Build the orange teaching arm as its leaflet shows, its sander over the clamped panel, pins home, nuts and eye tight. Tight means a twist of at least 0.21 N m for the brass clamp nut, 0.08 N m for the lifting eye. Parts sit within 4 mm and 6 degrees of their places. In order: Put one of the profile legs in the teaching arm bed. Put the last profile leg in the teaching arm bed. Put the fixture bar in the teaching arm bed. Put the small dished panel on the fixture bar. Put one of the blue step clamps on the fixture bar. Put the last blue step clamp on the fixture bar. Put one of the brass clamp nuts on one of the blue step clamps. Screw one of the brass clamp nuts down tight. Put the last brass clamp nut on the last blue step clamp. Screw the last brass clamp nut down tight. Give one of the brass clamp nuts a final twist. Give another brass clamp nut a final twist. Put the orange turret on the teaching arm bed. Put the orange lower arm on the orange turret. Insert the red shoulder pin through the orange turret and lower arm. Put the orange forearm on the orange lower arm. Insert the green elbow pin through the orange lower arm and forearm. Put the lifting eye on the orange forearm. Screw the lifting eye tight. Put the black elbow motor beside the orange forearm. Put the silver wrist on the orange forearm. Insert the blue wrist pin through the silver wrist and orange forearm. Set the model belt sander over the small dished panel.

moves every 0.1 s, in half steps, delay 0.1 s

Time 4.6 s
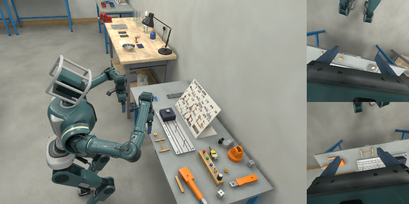C538 R498730476499600500464499593110e482708410 L455740531500600500465500594110e428712595

hold
L500508506e494498505
L500520514e483492516
L496540528500506500500e465488533
L496562542500512500500e451486544
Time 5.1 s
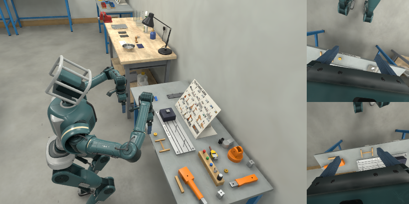C538 R498730476499600500464499593110e482708410 L455743533500600500466500594110e426712597

L496580556500518500500e446506548
L495592565500524500500
L494600569500530500500
L492602571500532500500
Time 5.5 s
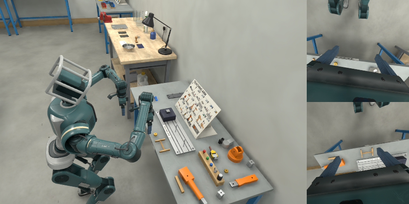C538 R498730476499600500464499593110e482708410 L454760545500600500480500598110e416714607

L492602571500530500500
L495602571500530500500
L495602571500530500500
L494602572501530499500
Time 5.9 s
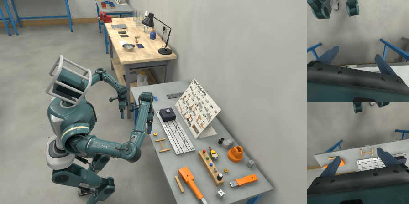C538 R498730476499600500464499593110e482708410 L452781560500600500503500600110e404726615

L494602572500530497500
L495602571500532497500
L494602569500532500500
L494600569500530500500
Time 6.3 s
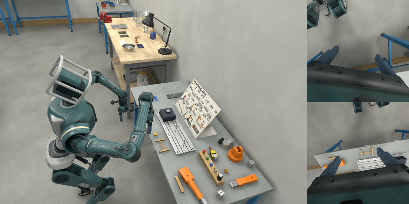C538 R498730476499600500464499593110e482708410 L451803575500600500525500597110e392734618

L494594566501526499500
L494582558501520499500
L496562542501512499500
L498544532501506499500
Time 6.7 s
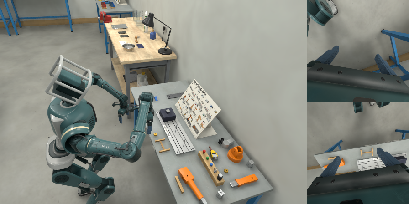C538 R498730476499600500464499593110e482708410 L449823588500600500542500591110e386740618

L498524518e500500500
L500508506500500500500
hold
L500500500
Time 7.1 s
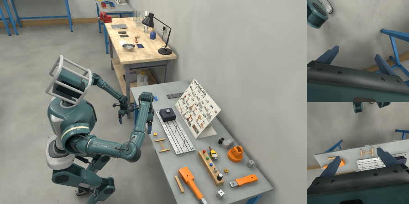C538 R498730476499600500464500593110e482708410 L449826591500600500543500590110e386740618

hold
L500500500
B500497502
B500494505
B501492507
B501490509
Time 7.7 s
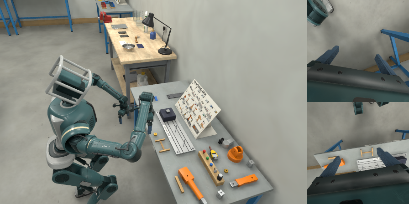C538 R499730476499600500464500593110e483708410 L449826590500600500542500591110e386740617

B501487512
B501484515
B502481516
B502479518
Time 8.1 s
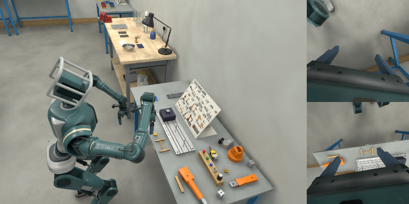C538 R502730475499600500460500592110e489708408 L447826587500600500539500592110e383740611

B502476520
B502474522
B503473524
B503471526
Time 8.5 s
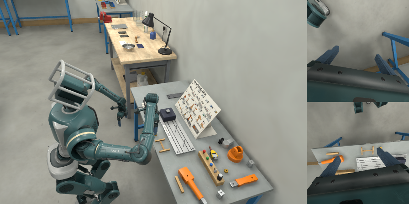C538 R506730474499600500455500590110e496708406 L446826583500600500534500594110e381740604

B503469528
B503467529
B503465530
B503464531
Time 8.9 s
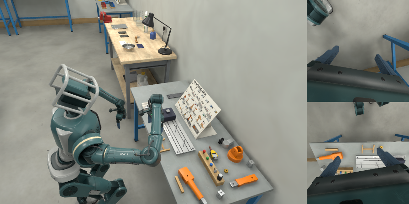C538 R513730472499600500448500586110e508708405 L444826576500600500526500596110e378740593

B504463532
B504462533
B504460535
B504460535
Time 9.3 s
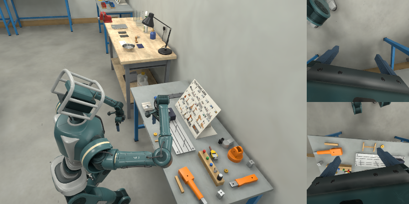C538 R521730471499600500441500581110e522708403 L443826568500600500517500599110e375740578

B504459536
B504459536
B504458537
B505458537
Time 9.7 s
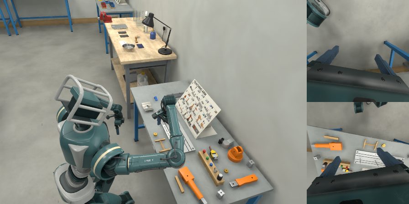C538 R529730471499600500433500574110e538708403 L442826559500600500507500600110e373740562

B505459536
B504459536
B504459535
B504460535
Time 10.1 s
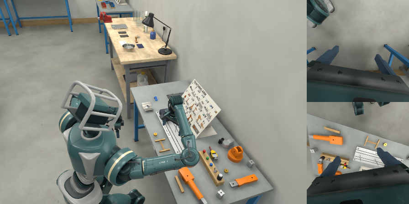C538 R539730472499600500424500565110e558708406 L442826549500600500495500600110e374740542

B504461534
B504462534
B504463532
B503464531
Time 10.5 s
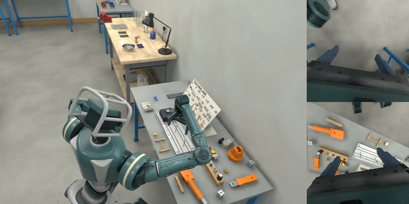C538 R547730473499600500419500558110e569708409 L443826541500600500486500599110e375740530

B503466530
B503468529
B503469527
B503470525
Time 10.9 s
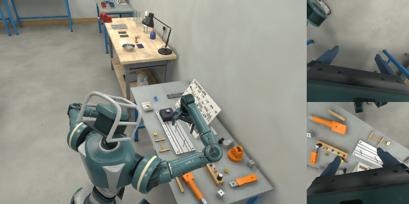C538 R554730475499600500414500551110e582708413 L444826534500600500477500597110e378740517

B503473524
B502475522
B502478520
B501480517
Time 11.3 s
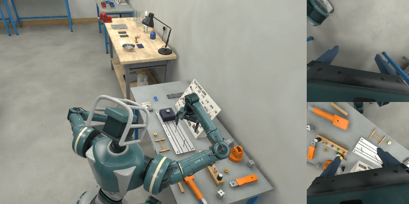C538 R560730477499600500410500544110e594708418 L446826527500600500470500595110e382740504

B501482515
B501484514
B502487512
B501490509
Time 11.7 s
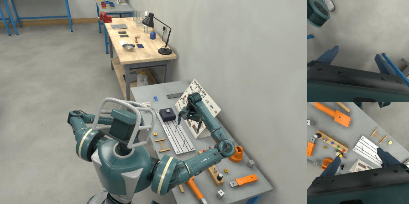C538 R564730478499600500408499540110e600708421 L448826524500600500466500594110e384740498

B501493506
B500495504
hold
hold
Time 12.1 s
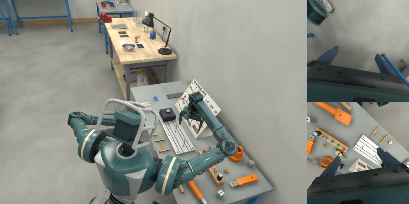C538 R565730479499600500408500539110e601708422 L448826522500600500464500593110e385740496

hold
hold
hold
R498490513501504504460e496486501
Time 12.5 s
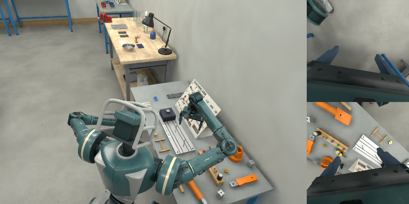C538 R565730479499600500408500539110e601708422 L448826522500600500464500593110e385740496

R496478528505510511460e493474501
R496464545509518521460e492468500
R498458554512528533460e493466493
R501456557516536543461e499478487
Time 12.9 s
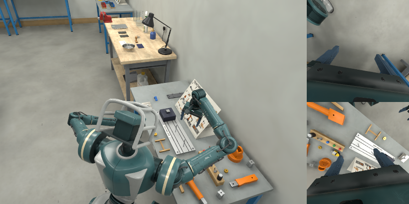C538 R564725486489599504413488547087e600704422 L448826522500600500464500593110e385740496

R507460554517542547500e508500485
R517466547514542550500e513520485
R523472542513542551500e516522479
R529478536511544550500e519534477
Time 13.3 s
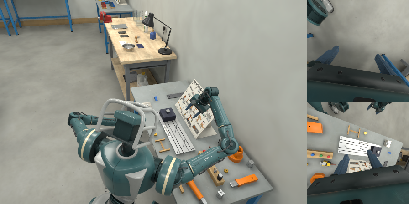C538 R567717497460589522440456567052e601702419 L448826522500600500464500593110e385740496

R534480534508544550500
R539484529507544551500
R544486527504544551500
R549490520503542552500
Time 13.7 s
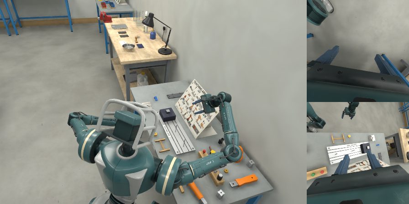C538 R574713504441568543483438577052e605709414 L448826522500600500464500593110e385741496

R552492517500542552500
R555496514500542552500
R555498512500542552500
R558500509498540554500
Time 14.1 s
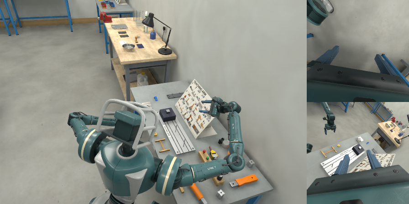C538 R587712507436541565536442573052e609719404 L448826522500600500464500593110e385741496

R559500507497538555500
R562502507497538555500
R563502506497536555500
R565502505497536555500
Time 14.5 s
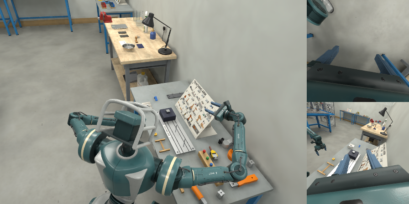C538 R598712509443521579570463561052e610723397 L448826522500600500464500593110e385741496

R565504505496536556500
R563504506497534558500e501510469
R565504505500532558500e499508470
R568506505500532558500
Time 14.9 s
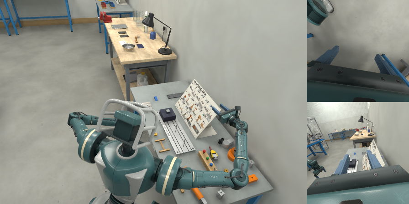C538 R612712510459503591591499541052e610727390 L448826522500600500464500593110e385741496

R569506503501530559500
R568506502501530559500
R568510499502530561500
R568512496502530561500
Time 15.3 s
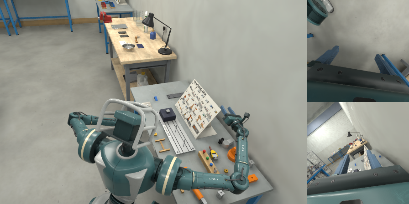C538 R626714510482490598590539520052e610729386 L448826522500600500464500593110e385740496

R568518493504528560500
R565520491507528560500
R564524489505528561500
R563528485505528561500
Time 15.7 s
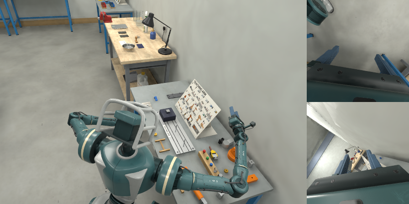C538 R640718508509484598567574505052e610733384 L448826522500600500464500593110e385740496

R560530482507528560500
R556538478507528560500
R553542475508530558500
R549546470510530560500
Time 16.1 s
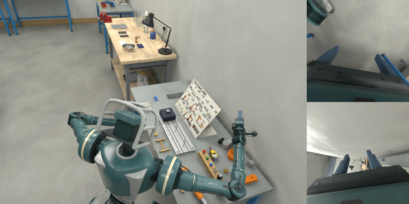C538 R654726503538491592524597499052e608742383 L448826522500600500464500593110e385740496

R543550467510530560500e484556504
R541550464508532558500e483550505
R534554463508532558500
R529554461510534557500
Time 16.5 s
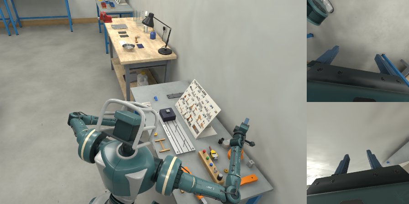C538 R661736497556505583487599503052e605751383 L448826522500600500464500593110e385741496

R525558460510534557500
R524558458511536556500
R520556457511536556500
R515556458510538554500
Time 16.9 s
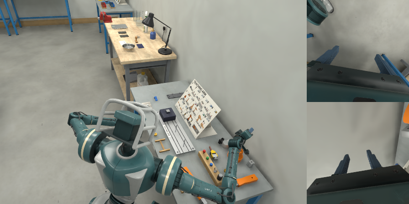C538 R666748488569525568451585519052e602758385 L448826522500600500464500593110e385740496

R514556459511540553500
R514556459511542553500
R514554459513542551500
R511552462511542550500
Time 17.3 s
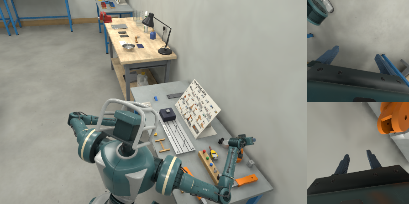C538 R669760479572548550432559542052e599763390 L448826522500600500464500593110e385740496

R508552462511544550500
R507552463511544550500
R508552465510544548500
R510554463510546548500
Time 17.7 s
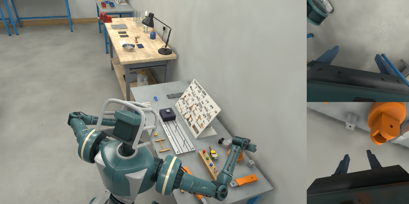C538 R671772471562572531435526571052e598765399 L448826522500600500464500593110e385740496

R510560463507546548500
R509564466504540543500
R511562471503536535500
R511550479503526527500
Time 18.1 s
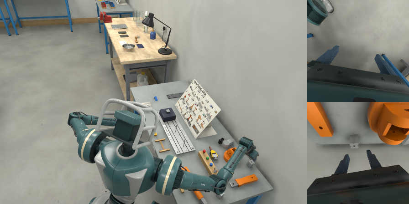C538 R673783464546587519452507588052e597764404 L448826522500600500464500593110e385740496

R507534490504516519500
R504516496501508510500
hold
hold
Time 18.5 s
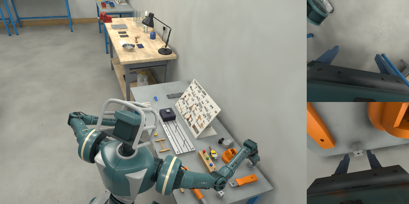C538 R674789462538591516462500592052e598761408 L448826522500600500464500593110e385740496

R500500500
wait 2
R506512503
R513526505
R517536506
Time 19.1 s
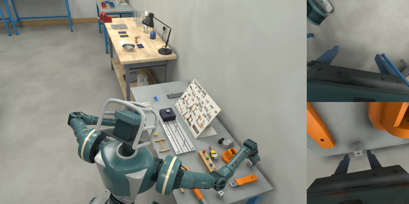C538 R675791462538591515462500592052e598761409 L448826522500600500464500593110e385740496

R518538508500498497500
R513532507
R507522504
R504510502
